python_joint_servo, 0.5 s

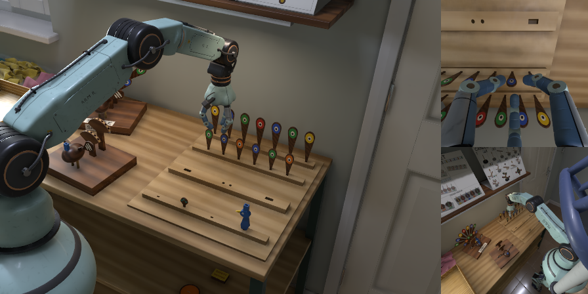R joints 10 60 51 1 65 -70, 656 -115 145, -1 0 -100, 50 87 -1, 36, tips 0 -26 147, 22 12 146, -23 14 147. Torso joints 314. Base. Camera -480 -695 919, 74 37 -56, 47 -88 3
arm.servo_j([0.170, 1.040, 0.899, 0.010, 1.135, -1.225])
arm.gripper.move(0.036)
arm.move_thumb(0.000, -0.026, 0.147)
arm.move_index(0.022, 0.012, 0.146)
arm.move_middle(-0.023, 0.014, 0.147)
torso.move(0.314)
base.move(0.000, 0.000, 0.000)

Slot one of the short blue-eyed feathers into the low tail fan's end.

arm.servo_j([0.170, 1.059, 0.868, 0.010, 1.152, -1.225])
arm.move_thumb(0.000, -0.025, 0.147)
arm.move_middle(-0.023, 0.013, 0.147)
base.move(0.019, -0.003, -0.004)
